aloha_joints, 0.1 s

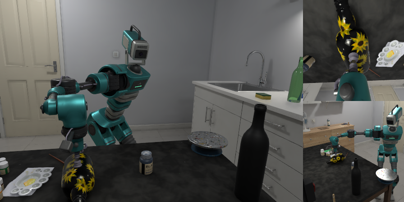R joints 123 88 -93 54 -90 89 2, 360 -624 857, 0 -1 -100, -58 -81 0, 0. Torso joints 343. Camera 823 -945 1185, -53 82 -23, 84 55 3
[2.142, 1.529, -1.623, 0.935, -1.564, 1.552, 0.030, 0.00, 0.343]

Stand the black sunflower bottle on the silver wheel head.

[2.184, 1.570, -1.571, 1.018, -1.613, 1.570, 0.034, 0.00, 0.343]
